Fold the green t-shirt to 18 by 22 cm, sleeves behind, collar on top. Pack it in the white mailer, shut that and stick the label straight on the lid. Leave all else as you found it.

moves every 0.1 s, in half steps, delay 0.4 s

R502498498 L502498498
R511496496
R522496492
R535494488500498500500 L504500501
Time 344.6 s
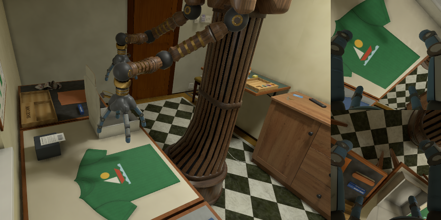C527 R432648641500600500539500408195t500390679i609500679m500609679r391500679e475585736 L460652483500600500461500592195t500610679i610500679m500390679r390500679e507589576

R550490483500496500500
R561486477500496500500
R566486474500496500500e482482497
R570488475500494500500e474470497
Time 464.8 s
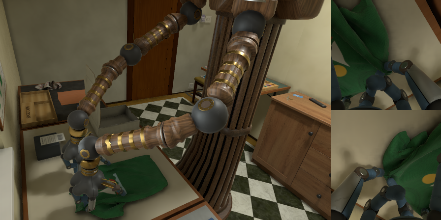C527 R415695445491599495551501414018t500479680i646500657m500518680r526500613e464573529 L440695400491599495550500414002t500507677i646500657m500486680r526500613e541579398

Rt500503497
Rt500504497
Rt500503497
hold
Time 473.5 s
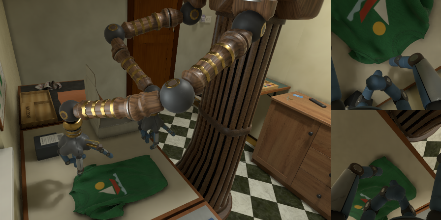C527 R495679486500600500551500414031t500476677i646500657m500527679r526500613e440558557 L421680434500600500551500414032t500524677i646500657m500473679r526500613e516572412

R501526494e510514490 L498522502
R501520496e507512495 L500518502
R500512498 L502512502
R500504500 L502504502
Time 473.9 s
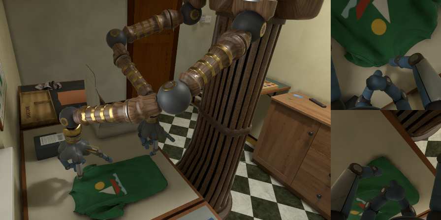C527 R495687484500600500551500414031t500476677i646500657m500527679r526500613e442563555 L420687435500600500551500414032t500524677i646500657m500473679r526500613e514576416

hold
hold
R504504501 L502502502
R506508501 L502506502
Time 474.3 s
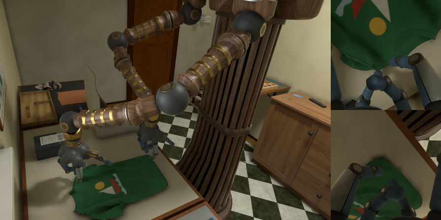C527 R495691483500600500551500414031t500476677i646500657m500527679r526500613e444565554 L419691435500600500551500414032t500524677i646500657m500473679r526500613e514577418

R506510501 L502508502
R504510499 L502508500
R506510499 L502510500502502500500
R506508501 L502508502
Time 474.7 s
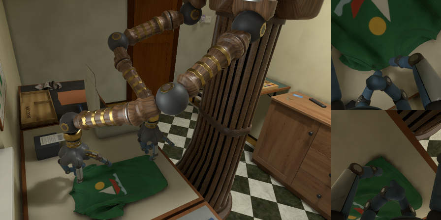C527 R496692482500600500551500414031t500476677i646500657m500527679r526500613e444566554 L419692435500600500551500414032t500524677i646500657m500473679r526500613e514578418

R504504501 L502504502500500500500
hold
hold
hold
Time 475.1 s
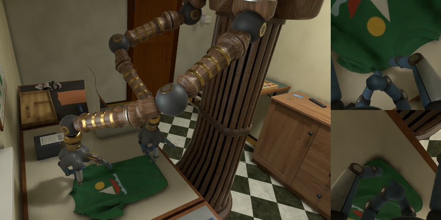C527 R497694482500600500551500414031t500476677i646500657m500527679r526500613e445568553 L419694435500600501551501414032t500524677i646500657m500473679r526500613e513579420

R502500502
R502504502 L502502502
R502506502 L502506502
R502506502 L501506504
R501506504 L502504502
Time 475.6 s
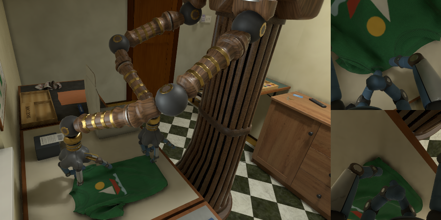C527 R497695482500600500551500414031t500476677i646500657m500527679r526500613e445568553 L419695435500600501551500414032t500524677i646500657m500473679r526500613e513579420

R501504504 L504506503
R500504502 L504506503
R500506500 L502506502
R502506502 L500506500
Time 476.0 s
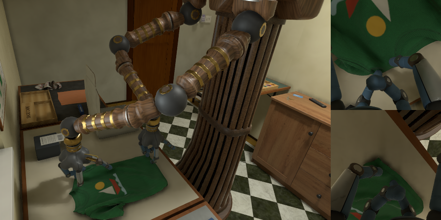C527 R497696482500600500551500414031t500476677i646500657m500527679r526500613e446569553 L419696435500600501551501414032t500524677i646500657m500473679r526500613e513580421

R502504502 L502506502
R502504502 L502504502
R502506502 L502504502
R502506502 L502506502
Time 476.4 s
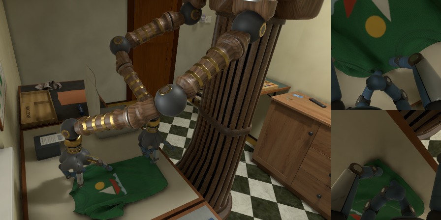C527 R497698482500600500551500414031t500476677i646500657m500527679r526500613e447570553 L419698435500600501551501414032t500524677i646500657m500473679r526500613e513581422

R502506502 L504506503
R502506502 L504506503
R500506502
R499506504
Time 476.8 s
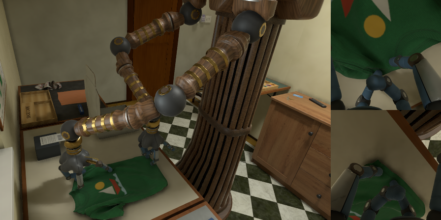C527 R497699482500600500551500414031t500476677i646500657m500527679r526500613e447571553 L419700435500600501551501414031t500524677i646500657m500473678r526500613e512582423

hold
Lm500499501
hold
hold
hold
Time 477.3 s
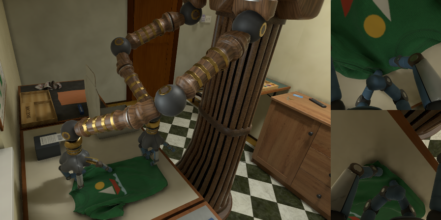C527 R497700482500600499551499414030t500476677i646500657m500526678r526500613e447571553 L419700435500600501551501414030t500524677i646500657m500474678r526500613e512582423

Rt500505503m500494500
hold
Rt500505503m500494500
Rt500509499m500494500
Rt500512497m500494500 L504506501
Rt500513495m500494499
Rm500494499
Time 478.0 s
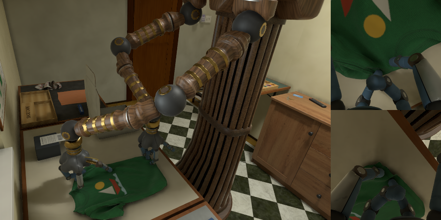C527 R497699482500600500551500414018t500483678i646500657m500521678r526500613e447571553 L419700435500600501551501414030t500524677i646500657m500474678r526500613e512582423

Rm501493499
Lt500501500
Rm501492498
Rm500491496
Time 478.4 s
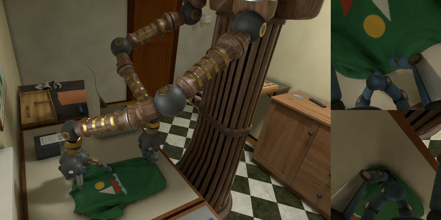C527 R497700482500600500551500414001t500494676i646500657m499515678r526500613e447572553 L419700435500600501551501414029t500523676i646500657m500474678r526500613e512582423

Rt500505497m500490495
hold
Lt500494503m500506500
Lt500495503
Lt500495503m500506500
Lt500492500m500506500
Lt500490498m500506500
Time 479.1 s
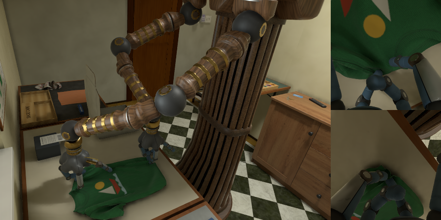C527 R497699481500600499551499414001t500493677i646500657m499513679r526500613e447571553 L419700435499600501551501414030t500524676i646500657m500474678r526500613e512582423

Lt500488496m500506500
L503506505t500491496m500506499
Lm500506499
Lm500506499
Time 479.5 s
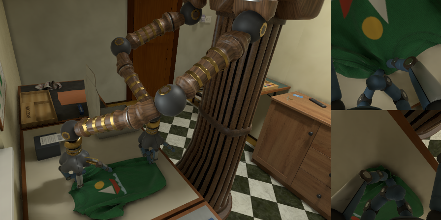C527 R497700481500600499551499414001t500493677i646500657m499513679r526500613e447571553 L419700434500600500551500414011t500513677i646500657m500482678r526500613e512582424

Lm500507498
Lt500495497m500508497
Lm500508497
Lm500509497
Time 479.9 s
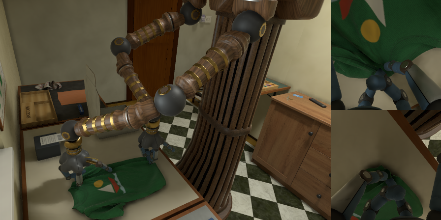C527 R497699482500600499551499414001t500493677i646500657m499513679r526500613e447571553 L419700435500600501551501414000t500507676i646500657m500487678r526500613e512582424

Lm500509496
R499504504
R499500504 L506502501
R499496504 L506496501
R499488504 L504488501
R502480502 L504480503
R502474502 L504474503
R502470502 L504468503
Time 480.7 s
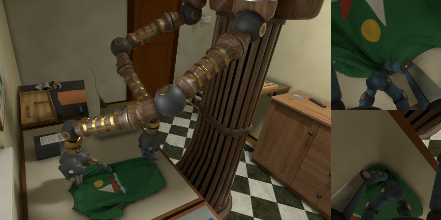C527 R497699482500600500551500414001t500493677i646500657m499513679r526500613e447571553 L419700435500600501551501414000t500508677i646500657m500489678r526500613e513582423

R502464502 L502464500
R499462504e488474500 L502462502498500500500
R499460504 L504458503
R499458504 L501456504e494478489
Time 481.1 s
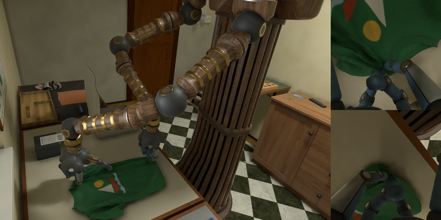C527 R497695482500600500551500414001t500493677i646500657m499513679r526500613e445569554 L420696435500600500551500414000t500508677i646500657m500489678r526500613e514580420

R501456506 L502454502e492476490
R501456506 L501454504
R501458506 L501454506
R500458508502500500500 L500456508
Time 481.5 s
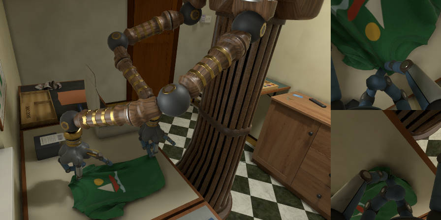C527 R496686482500600500551500414001t500493677i646500657m499513679r526500613e442563554 L420687435500600499551500414000t500508677i646500657m500489678r526500613e515576415

R498458510 L500458508
R500458510e489472506 L498456510
R500456512e488470508 L498456512
R502456513e488472510 L497456514
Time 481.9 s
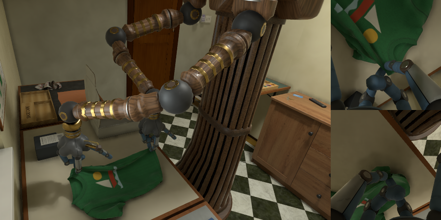C527 R496677483500600500551500414001t500493677i646500657m499513679r526500613e440557556 L420677435500600499551500414000t500508677i646500657m500489678r526500613e516572411

R501458515e488472512 L497456516
R499458514 L497456516
R499458514 L497456516e485476501
R501458516 L497458516
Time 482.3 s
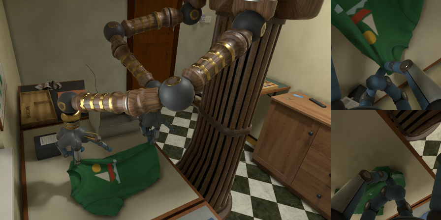C527 R496667485500600500551500414001t500493677i646500657m499513679r526500613e437551558 L419668437500600499551500414000t500508677i646500657m500489678r526500613e516568409

R501458516 L497456516
R499458516 L497458516
R499458514 L497456518
R501458515 L497456516
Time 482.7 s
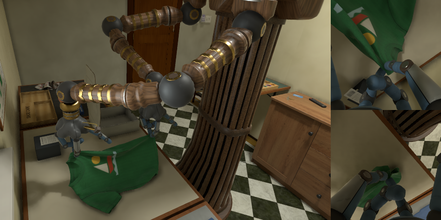C527 R496658488500600500551500414001t500493677i646500657m499513679r526500613e435545561 L418659440500600499551500414000t500508677i646500657m500489678r526500613e515563408

R501458515e491470513 L497456514
R499458514e491466513 L497456516e485476503
R499458514 L497456516
R501458516 L497456516
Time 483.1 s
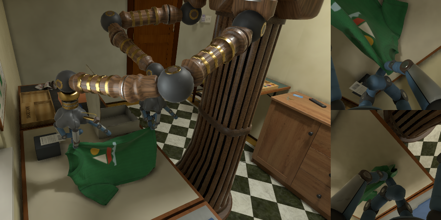C527 R495649491500600500551500414001t500493677i646500657m499513679r526500613e433539564 L417649443500600500551500414000t500508677i646500657m500489678r526500613e514559407

R501458516 L499458516
R499458516 L499458514
R499458516 L497458516
R501458516e495468517 L499458518e484478507
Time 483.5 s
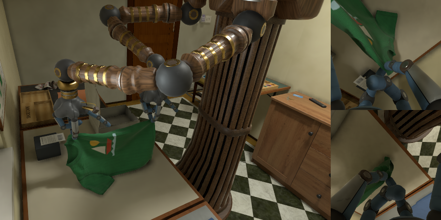C527 R495640493500600500551500414001t500493677i646500657m499513679r526500613e431533567 L416640446500600500551500414000t500508677i646500657m500489678r526500613e512554406

R501460516 L499458518e484476507
R501460516 L497456516e482476509
R501462516 L499460516
R501464515 L499462516
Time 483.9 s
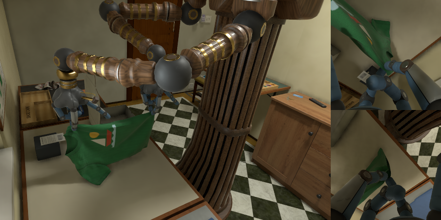C527 R495630497500600500551500414001t500493677i646500657m499513679r526500613e430526571 L415631449500600500551500414000t500508677i646500657m500489678r526500613e510550406

R499466514 L499466514
R500470512 L500470512
R502476513 L500476510
R502482511 L500478510
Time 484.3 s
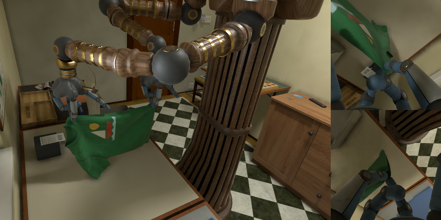C527 R495622500500600500551500414001t500493677i646500657m499513679r526500613e429521574 L415622452500600500551500414000t500508677i646500657m500489678r526500613e509545407

R501484506 L500482508
R501488504 L501486506
R501494504
hold
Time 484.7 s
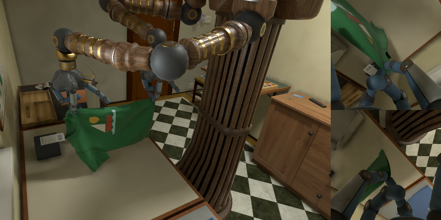C527 R494616502500600500551500414001t500493677i646500657m499513679r526500613e429517577 L414616454500600500551500414000t500508677i646500657m500489678r526500613e507543407

hold
hold
hold
hold
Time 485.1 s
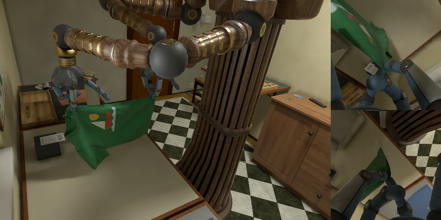C527 R494614503500600501551501414001t500493677i646500657m499513679r526500613e429516578 L414614455500600500551500414000t500508677i646500657m500489678r526500613e507542407

R504498501
L502498502
hold
hold
